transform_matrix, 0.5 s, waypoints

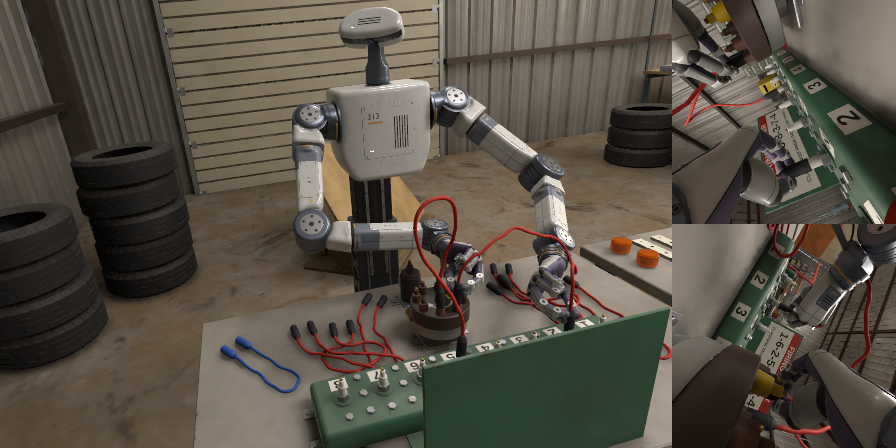R 604 -22 156, 76 -64 -14, 65 75 12, 11, tips 15 34 124, 27 59 126, 8 60 125, -10 43 56, -22 41 51. L 733 153 126, 97 0 -24, -2 100 -7, 11, tips 16 -33 124, 24 -59 126, 8 -59 125, -10 -43 56, -22 -42 51. Base. Camera 1392 -435 674, -91 18 -37, 23 97 -9
right matrix: -0.032 0.651 0.758 0.604 0.180 0.750 -0.636 -0.022 -0.983 0.116 -0.141 0.156; gripper: 0.011; thumb: 0.015 0.034 0.124; index: 0.027 0.059 0.126; middle: 0.008 0.060 0.125; ring: -0.010 0.043 0.056; little: -0.022 0.041 0.051
left matrix: -0.237 -0.018 0.971 0.733 -0.070 0.998 0.002 0.153 -0.969 -0.068 -0.238 0.126; gripper: 0.011; thumb: 0.016 -0.033 0.124; index: 0.024 -0.059 0.126; middle: 0.008 -0.059 0.125; ring: -0.010 -0.043 0.056; little: -0.022 -0.042 0.051
base: 0.000 0.000 0.000

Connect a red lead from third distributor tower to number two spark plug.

right matrix: -0.032 0.651 0.758 0.603 0.175 0.751 -0.637 -0.021 -0.984 0.113 -0.138 0.159; gripper: 0.012; thumb: 0.015 0.032 0.124; index: 0.027 0.061 0.126; middle: 0.008 0.062 0.125; ring: -0.011 0.043 0.056; little: -0.021 0.041 0.051
left matrix: -0.231 -0.016 0.973 0.733 -0.068 0.998 0.000 0.153 -0.971 -0.066 -0.232 0.129; gripper: 0.013; thumb: 0.016 -0.031 0.124; index: 0.024 -0.061 0.126; middle: 0.007 -0.061 0.126; little: -0.021 -0.041 0.052
